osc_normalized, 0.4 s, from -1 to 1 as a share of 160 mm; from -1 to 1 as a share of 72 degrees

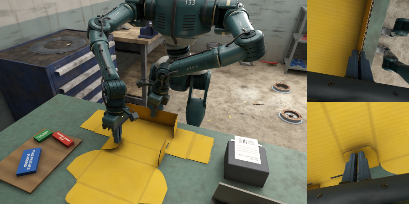R 582 -73 35, 11 0 -99, 99 -4 11, 5. L 400 4 50, 0 -21 -98, -100 2 0, 3. Base. Camera 1086 275 592, -78 -31 -55, -37 93 0

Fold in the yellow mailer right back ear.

[0.012, -0.058, 0.288, -0.002, 0.063, 0.000, 0.23, 0.000, 0.000, 0.000, 0.000, 0.000, 0.000, 0.99, 0.000, 0.000, 0.000]
